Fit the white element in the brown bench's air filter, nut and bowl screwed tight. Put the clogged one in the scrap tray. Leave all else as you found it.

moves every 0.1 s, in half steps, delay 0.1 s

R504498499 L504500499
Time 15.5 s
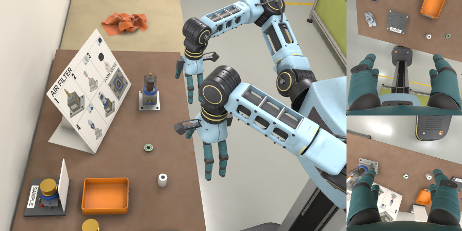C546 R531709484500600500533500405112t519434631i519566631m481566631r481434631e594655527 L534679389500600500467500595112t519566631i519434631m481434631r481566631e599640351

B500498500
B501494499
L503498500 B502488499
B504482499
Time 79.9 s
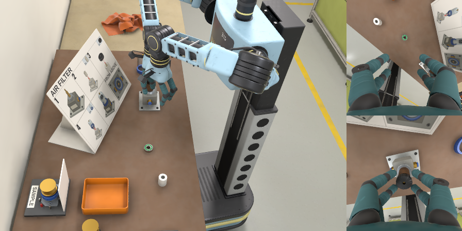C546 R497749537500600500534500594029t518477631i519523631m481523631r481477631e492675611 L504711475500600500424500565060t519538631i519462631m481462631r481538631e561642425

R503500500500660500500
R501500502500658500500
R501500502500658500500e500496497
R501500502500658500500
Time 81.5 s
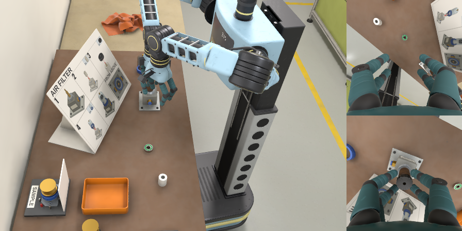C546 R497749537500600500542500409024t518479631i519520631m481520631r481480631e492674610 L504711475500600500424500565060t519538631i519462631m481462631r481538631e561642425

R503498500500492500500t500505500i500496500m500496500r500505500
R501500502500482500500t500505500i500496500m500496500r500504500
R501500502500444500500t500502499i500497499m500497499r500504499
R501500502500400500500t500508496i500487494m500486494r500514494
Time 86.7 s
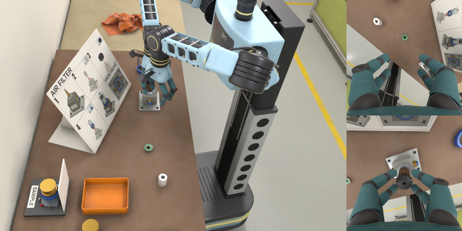C546 R497749537500600500544500590027t518478631i519522631m481522631r481478631e492675611 L504711475500600500424500565060t519538631i519462631m481462631r481538631e561642425

R501498502501610502500t500505498i500492498m500492498r500508498
R503498500500564500500t500499501i500501501m500501501r500499501
Rm500501501
hold
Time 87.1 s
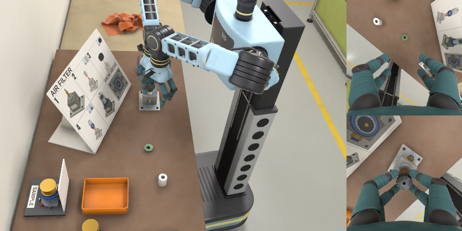C546 R497749537500600500581500559022t518480631i519519631m481519630r481482631e492675611 L504711475500600500424500565060t519538631i519462631m481462631r481538631e561642425

hold
hold
R501500502500498500500t500501500i500499500m500499500r500501500
R501500502501496502500t500506499i500492498m500492498r500508498
R501500502501492502500t500505500i500495500m500495500r500505500
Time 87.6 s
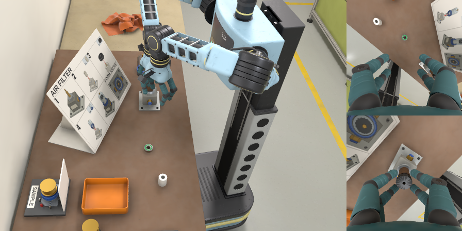C546 R497749537500600500581500559021t518481631i519519631m481519631r481482631e492675611 L504711475500600500424500565060t519538631i519462631m481462631r481538631e561642425

R503498500500482500500t500506498i500491497m500492497r500509497
R503498500500444500500t500512495i500483493m500483493r500518492
R503498500500400500500t500516493i500476488m500476488r500525487e500496500
R503496500500366500500t500512494i500480490m500481491r500521490
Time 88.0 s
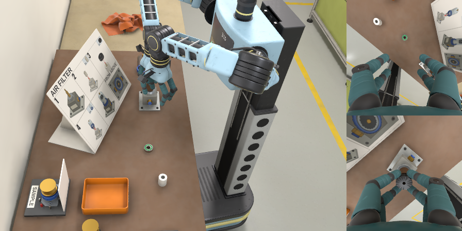C546 R497749537500600500570500572008t519487629i519512629m481512629r481488629e492675611 L504711475500600500424500565060t519538631i519462631m481462631r481538631e561642425

R503494500500350500500t500512494i500479488m500480489r500522488
R503494500500344500500t500513493i500477487m500478488r500523487
R503492500500342500500e500496500
R503492500498340501500e501494502
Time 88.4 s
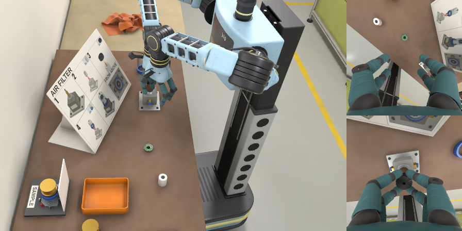C546 R497749537500600500485500599005t520490628i519511629m481510628r481489629e492675611 L504711475500600500424500565060t519538631i519462631m481462631r481538631e561642425

R503492500498340501500t499512494e502492499
R503492500500340500500
R503492500500342500500
R503494500500342500500i500478488m500480489r500522488
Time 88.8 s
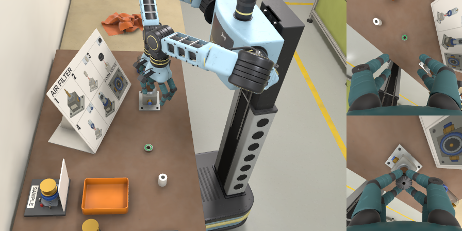C546 R497749537500600500415500552005t520490628i519511629m481509628r481489629e492675611 L504711475500600500424500565060t519538631i519462631m481462631r481538631e561642425

R503494500500342500500
R503494500500340500500e500498500
R503492500500340500500
R503492500500340500500
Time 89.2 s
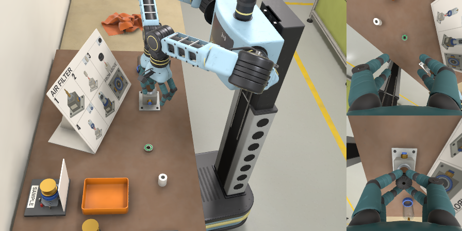C546 R497749537500600500405500468005t520490628i519511629m481509629r481489629e492675611 L504711475500600500424500565060t519538631i519462631m481462631r481538631e561642425

R504494502500340500500
R503498500500342500500e500498500
R503500500500350500500
R503500500500390500500
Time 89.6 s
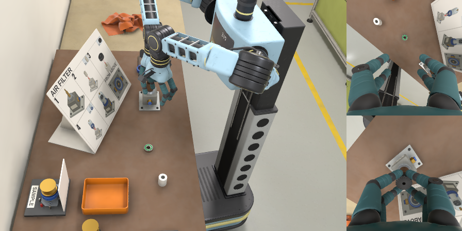C546 R497748537500600500463500407004t520490628i519511629m481509629r481489629e492675611 L504711475500600500424500565060t519538631i519462631m481462631r481538631e561642425

R503500500500436500500
hold
hold
hold
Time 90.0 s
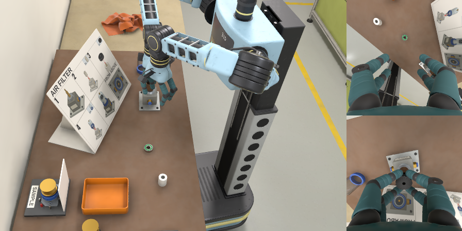C546 R497748537500600500490500400004t520490628i519511629m481509629r481489629e492675611 L504711475500600500424500565060t519538631i519462631m481462631r481538631e561642425

hold
R501490502
R503478503 L503500503
R504458502 L502502512
R503440503 L502506524t500499500i500502500m500502500r500498500
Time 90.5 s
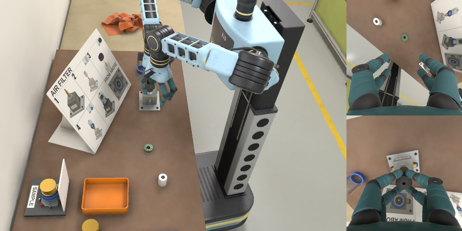C546 R497746537500600500490500400004t520490628i519511629m481509628r481489629e493674612 L504711475500600500424500565060t519538631i519462631m481462631r481538631e561642425

R495420512501506502500 L499512550t500495500i500507500m500507500r500493500
R486408527500516500500 L498520574t500499500i500501500m500501500r500499500
R464422560500536500500 L495528605t500494499i500509499m500509499r500491499
R444448593502556499500e547490586 L494534629t500499500i500502500m500502500r500498500e423480586
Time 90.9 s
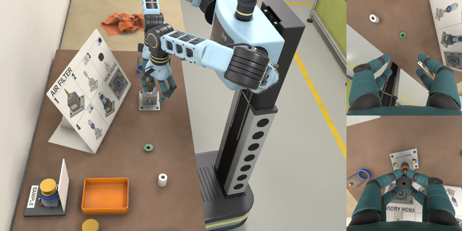C546 R496734539499600500486499401004t520490628i519511629m481509628r481489629e496669617 L503713483500600500424500565054t519535631i519465631m481465631r481535631e554640431

R430474617502572499500e557506598 L494540647i500500501m500500501r500501500e417484604
R425490629502578499500e563516596 L495542654t500500501i500499500m500499500r500502500e416490615
R422496632500582500500e565522589 L495544657r500501500e421502622
R422498632500582500500 L496544656i500501500m500501500r500499500
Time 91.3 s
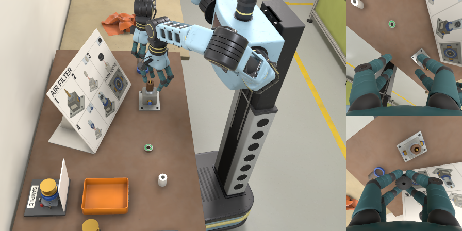C546 R484729556500600499451499413004t520490628i519511629m481509628r481489629e505671632 L502720505500600499424501565051t519534631i519467631m481467631r481533631e541638449

R422500629501582502500 L496546653t500496499i500507499m500507499r500493499
R425500626503578500500 L497550647t500499500i500501500m500501500r500499500
R433500614503570500500 L497566629t500494499i500507499m500507499r500493499
R444500595503560500500 L499584602t500499500i500498500m500498500r500501500
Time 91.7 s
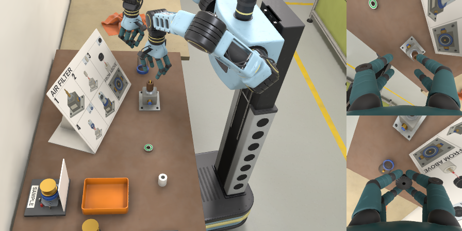C546 R473729574500600499422499438004t520490628i519511629m481509628r481489629e513674640 L501726526500600499424501565045t519531631i519470631m481470631r481530631e533641465

R458500571503546500500 L499600565t500501500
R473500548503532500500 L501604533t500502501r500503501
R486498527 L502594512t500501500
R496498511501508502500 L504578502e475550513
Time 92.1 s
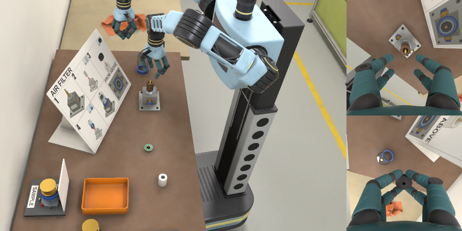C546 R465729588501600499407500462004t520490628i519511629m481509628r481489629e517677644 L500741540501600499424501565046t519531631i519470631m481470631r481530631e527649478

L503560497e477546501
R503498500501502502500 L503544497e482538497
L502526499e487526497
hold
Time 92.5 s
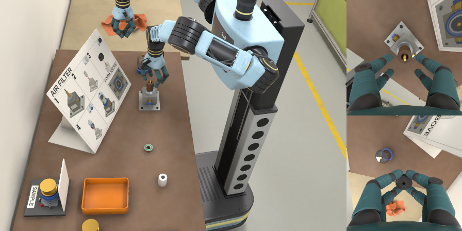C546 R464729589500600500406500466004t520490628i519511629m481509628r481489629e517677644 L500752540500600500424500565046t519531631i519469631m481469631r481532631e523657479

R502500499
hold
hold
hold
hold
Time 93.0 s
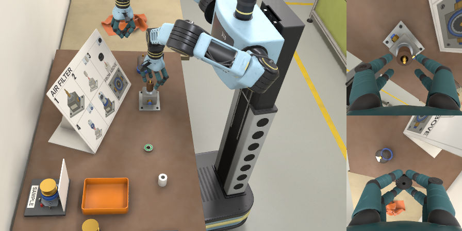C546 R464729589500600500406500466004t520490628i519511629m481509628r481489629e517677644 L500753540500600500424500565046t519531631i519469631m481469631r481532631e523657479

hold
R503496497
hold
R503496495
hold
R503498497
hold
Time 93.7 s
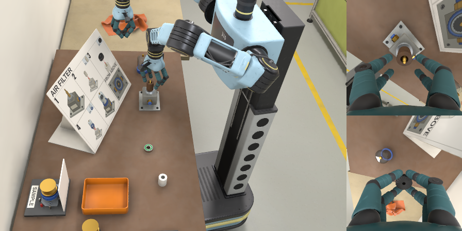C546 R464729589500600500406500466004t520490628i519511629m481509628r481489629e517676644 L500753540500600500424500565046t519531631i519469631m481469631r481532631e523657479

hold
Lt500488500i500511500m500511500r500488500
hold
Lt500488500i500512500m500512500r500487500
Lt500495500i500504500m500504500r500494500
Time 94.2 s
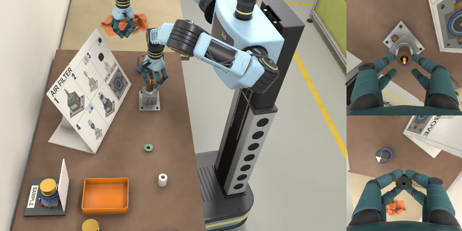C546 R464729589500600500406500466004t520490628i519511629m481509628r481489629e517677644 L500753540500600500424500565027t519520631i519478631m481478631r481521631e523657479

Lt500501500i500499500m500504500r500496500
Lt500494498i500508497m500506498r500493497
Lt500485494i500522491m500519492r500480491
Lt500477490i500533484m500529485r500470483
L503494497i500532484
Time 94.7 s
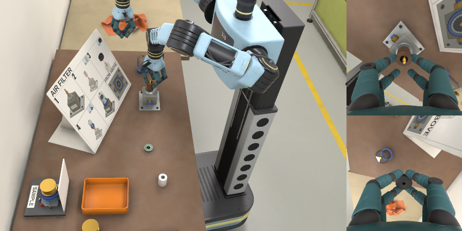C546 R464729589500600500406500466004t520490628i519511629m481509628r481489629e517677644 L500753540500600500424500565024t519519631i519479630m481490627r481508627e523657479

L503482497i500531485m500516491r500484491
L503462497t500480492i500529487m500514493r500487493
L503442497t500481493i500528488m500512494r500488494
L503424497t500482493i500527489m500511495r500489495
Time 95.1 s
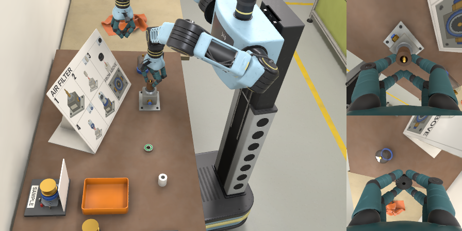C546 R464729589500600500406500466004t520490628i519511629m481509628r481489629e517676644 L500750540500600500424500565023t519518630i519480630m481494626r481504626e523655478

L503410497t500483493i500526489m500510495r500490495
L498406481t500484494i500525490m500509496r500491496
L489410449t500485495i500524491m500508496r500492496
L476428411t500486496i500523492m500507497r500493497
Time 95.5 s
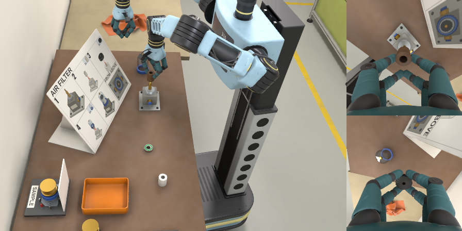C546 R464729589500600500406500466004t520490628i519511629m481509628r481489629e517677644 L500736539499600500424499565023t519518630i519479631m481493626r481505626e527649472

L467456375497500500500t500487495i500522492r500494497
L459480352t500487496i500521493m500506498r500495498
L456494339496500501500t500489496i500519493m500504498r500497498e531500397
L456500337t500490497i500518494m500502499r500498499e536504398
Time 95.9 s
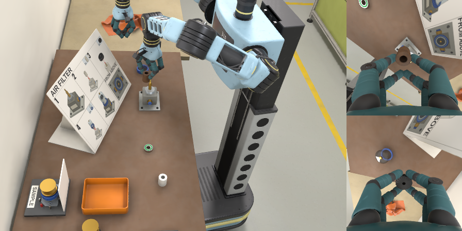C546 R464729589500600500406500466004t520490628i519511629m481509628r481489629e517677644 L494729520499600500424499565023t519518631i519479631m481493627r481505627e531647456

L456500337497500503500t500491497i500516494m500501499r500499499
L458502335i500516495m500501500r500499500
L457502334497500503500t500491497i500515495m500501500
L455504332496500501500
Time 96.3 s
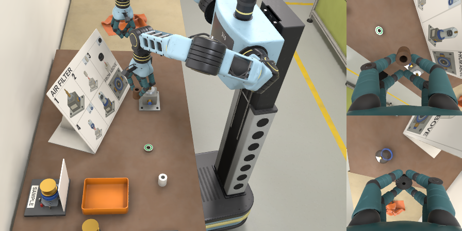C546 R464729589500600500406500466004t520490628i519511629m481509628r481489629e517677644 L487729498498600499424499565024t519518631i519479631m481492627r481506627e536648444

L455504332496500501500m500501500r500499500
L457504334496500501500t500492498e532542435
L457504334i500514496r500500499
L457504334494500502500
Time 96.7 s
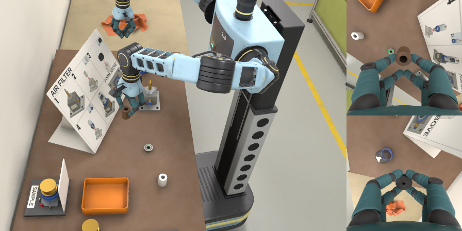C546 R464729589500600500406500466004t520490628i519511629m481509628r481489629e517677644 L479729469498600498424499565024t519519631i519479631m481492628r481506627e543655429

L455504332i500513496m500499500r500501500e518548459
L455502332t500493497i500512496e510548468
L455504332495500504500t500493498m500498500r500501501
L459512337m500499500
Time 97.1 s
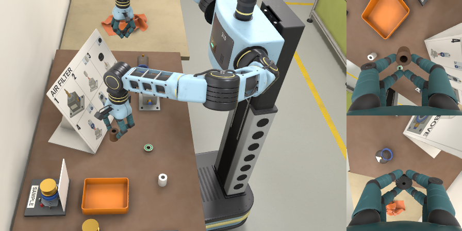C546 R464729589500600500406500466004t520490628i519511629m481509628r481489629e517677644 L471729443497600497424500566024t519519631i519479631m481491628r481507627e545662423

L460528344t500491497i500515495m500502499r500498499
L467554369t500490497i500516495m500504499r500496499
L477588403
L486610439r500498499
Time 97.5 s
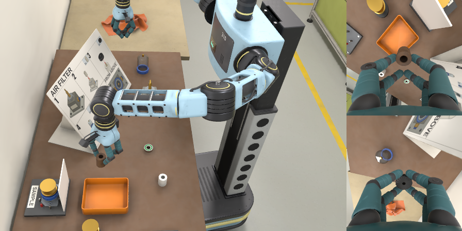C546 R464729589500600500406500466004t520490628i519511629m481509628r481489629e517677644 L464734420496600497424499566024t519519631i519479631m481492627r481506627e542669423

L495618468i500515495m500501499
L501604486t500491497i500514495r500500499
L503580495497500503500t500492498i500513496m500499500r500501500
L504552499
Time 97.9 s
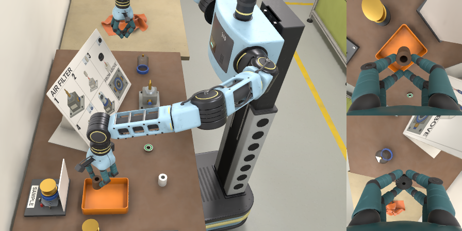C546 R464729589500600500406500466004t520490628i519511629m481509628r481489629e517677644 L463752415496600496424500565024t519519631i519479631m481492627r481506627e539678424

Lt500491497i500515495m500501500r500499500
L503512500
hold
hold
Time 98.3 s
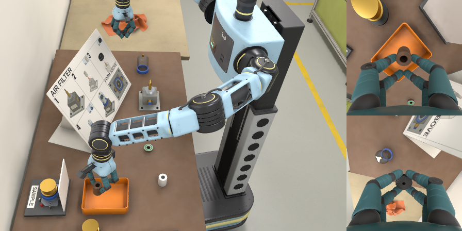C546 R464729589500600500406500466004t520490628i519511629m481509628r481489629e517677644 L463757414495600495424500566024t519519631i519479631m481492627r481507627e539679424

Li500514496m500500499
hold
hold
hold
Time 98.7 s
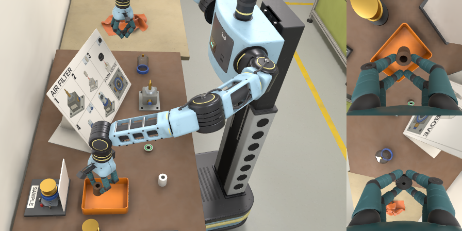C546 R464729589500600500406500466004t520490628i519511629m481509628r481489629e517677644 L463757414495600495424500566024t519518631i519478631m481491627r481506627e539679424

Li500515495
L503498503i500516494m500502500r500499499
Lr500498499
Lt500491497i500517494
L503498500
Li500516495
hold
L503500500
L504508499
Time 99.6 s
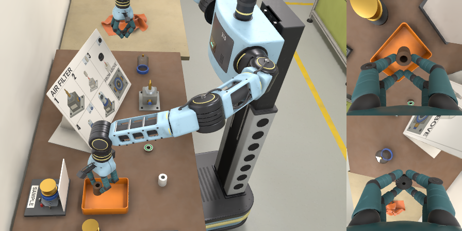C546 R464729589500600500406500466004t520490628i519511629m481509628r481489629e517677644 L463757415495600495424500566024t519519631i519479631m481492627r481506627e539679424

L506520501502500499500
L507540499
L509556498503500497500
L509560498503500497500i500515495m500501500r500499500
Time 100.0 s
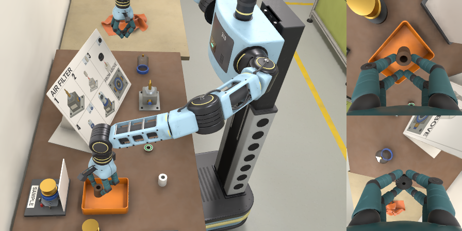C546 R464729589500600500406500466004t520490628i519511629m481509628r481489629e517677644 L463762414496600496424500565024t519519631i519479631m481492627r481506627e538682425

L507552499
L506540501
L504526502500500500500
L503514500t500492498
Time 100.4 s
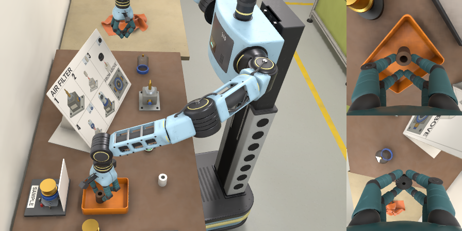C546 R464729589500600500406500466004t520490628i519511629m481509628r481489629e517677644 L464770414497600497424500565024t519519631i519479631m481492628r481506627e537687426

Lt500494498i500511497m500500499r500500499
L503502500t500498499i500504499m500500499r500500499
Lt500501500i500499500m500499500r500501500
Lt500503500i500497500m500497501r500503501
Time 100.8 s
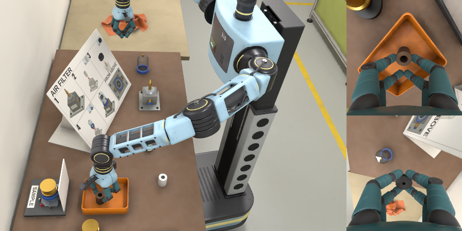C546 R464729589500600500406500466004t520490628i519511629m481509628r481489629e517677644 L464771414497600497424500565026t519520631i519478631m481491627r481507627e536687427

Lt500505500i500495500m500495501r500505501
Lt500510500i500490500m500485503r500516503
Lt500506500i500494500m500485503r500517503
Li500498500m500487503r500515503
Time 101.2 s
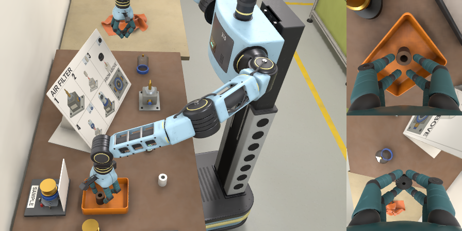C546 R464729589500600500406500466004t520490628i519511629m481509628r481489629e517677644 L464771414497600497424500565042t519528631i519471631m481481630r481518629e536687427

Lm500492502
Lm500495501r500505501
hold
Lr500502500
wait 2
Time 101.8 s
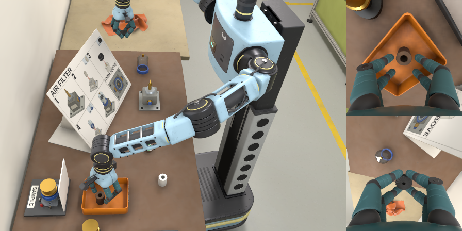C546 R464729589500600500406500466004t520490628i519511629m481509628r481489629e517677644 L464771414497600497424500565041t519528631i519471631m481472631r481528631e536687427

L503488500
L503472500
Re497498497 L503442500e503466495
L503412500
L503380500
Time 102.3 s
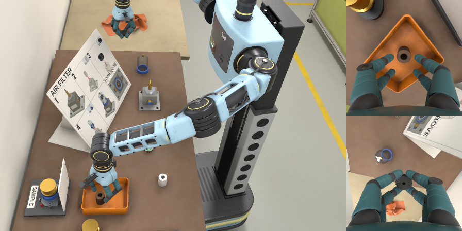C546 R464729589500600500406500466004t520490628i519511629m481509628r481489629e517677644 L464765414497600497424500565041t519528631i519471631m481472631r481528631e538683425

L506356501
L511342504
L525342508500504497500t500501500i500499500m500499500r500501500
L562372522502510496500
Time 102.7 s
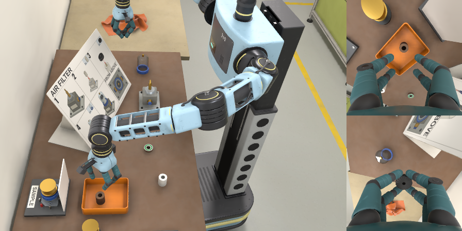C546 R464729589500600500406500466004t520490628i519511629m481509628r481489629e517677644 L464743415497600497424500565041t519528631i519471631m481472631r481528631e542671422

L603412537502518496500t500502500m500498500r500502500e593446449
L637452550502524496500i500499500e618472436
L655478556503528495500t500502500i500498500m500497500r500502500e630504435
L660492560503528495500m500498500
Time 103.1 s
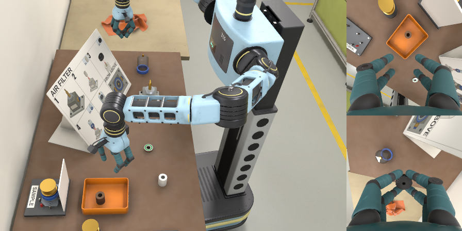C546 R464729589500600500406500466004t520490628i519511629m481509628r481489629e517676644 L480729420497600497431501572043t519530631i519471631m481471631r481529631e560665413

L660498560503528495500t500502500i500498500m500498500r500502500
L655512559503528495500
L644532555505526496500
L611568544505520496500m500499500
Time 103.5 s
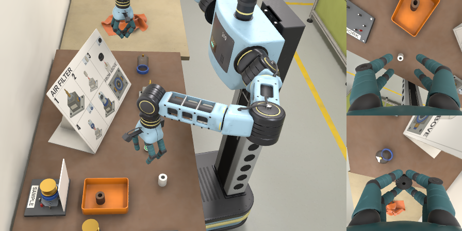C546 R464729589500600500406500466004t520490628i519511629m481509628r481489629e517676644 L504730429498600498443501582047t519532631i519469631m481469631r481531631e581673406

L575598529503514495500
L542614517502508496500
L520614509
L508590504e490522498
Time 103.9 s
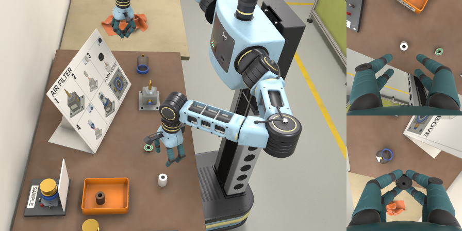C546 R464729589500600500406500466004t520490628i519511629m481509628r481489629e517676644 L516745434500600499449501586047t519532631i519469631m481468631r481531631e586679405

L507564502
L506536501
hold
hold
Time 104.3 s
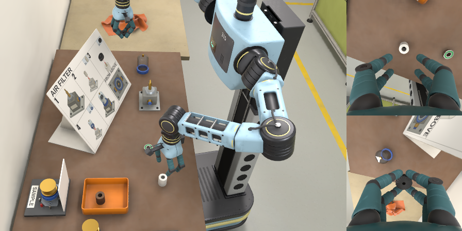C546 R464729589500600500406500466004t520490628i519511629m481509628r481489629e517676644 L517755434501600500450501586047t519532631i519469631m481468631r481531631e585682405

hold
hold
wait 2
L503508500
L503520500
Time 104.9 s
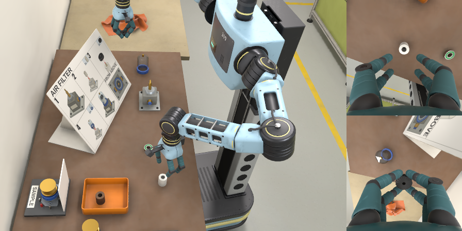C546 R464729589500600500406500466004t520490628i519511629m481509628r481489629e517676644 L517756434500600500450500586047t519532631i519469631m481468631r481531631e585682405

L503542500
L506560501t500499500
L506568501
L506566501i500502500m500502500r500498500
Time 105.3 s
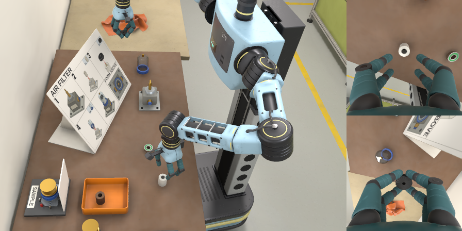C546 R464729589500600500406500466004t520490628i519511629m481509628r481489629e517676644 L517763434501600500450500586047t519532631i519469631m481468631r481531631e583683405

L503554500t500499500i500501500m500501500r500499500
L503538500
L503522500
hold
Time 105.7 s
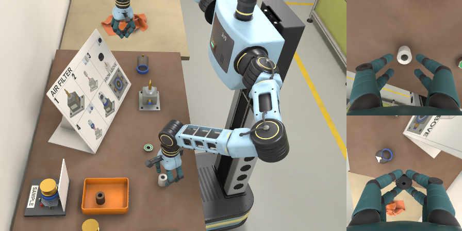C546 R464729589500600500406500466004t520490628i519511629m481509628r481489629e517676644 L517771434501600500450500586045t519531631i519469631m481469631r481531631e580684406

hold
hold
hold
Lt500488500i500512500m500512500r500488500
hold
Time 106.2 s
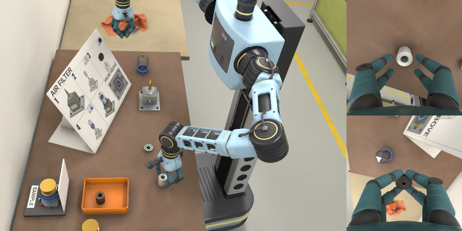C546 R464729589500600500406500466004t520490628i519511629m481509628r481489629e517676644 L517772434500600500450500586042t519529631i519471631m481471631r481529631e580684406

Lt500488500i500512500m500512500r500488500
Lt500493498i500511497m500511497r500489497
Lt500486494i500523490m500522491r500478491
Lt500478489i500534481m500530483r500470483
